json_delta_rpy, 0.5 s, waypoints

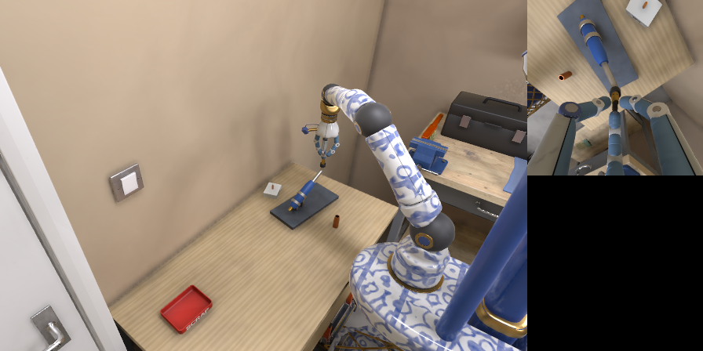R 515 -285 231, -1 0 -100, 29 -96 -1, 16, tips 0 -16 146, 14 8 147, -14 8 146. Base. Camera 67 807 977, 45 -66 -60, -82 -57 1

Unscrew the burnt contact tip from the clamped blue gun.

{"arm": {"position": {"x": -0.6, "y": -0.3, "z": 0.2}, "rotation": {"roll": -0.5, "pitch": -0.4, "yaw": -61.7}, "thumb": {"thumb_x": 0.0, "thumb_y": -0.1, "thumb_z": 0.0}, "index": {"index_x": -0.1, "index_y": 0.0, "index_z": -0.1}, "middle": {"middle_x": 0.5, "middle_y": -0.4, "middle_z": 0.0}}, "base": {"forward": -0.1, "left": 0.0, "turn_left": 0.0}}
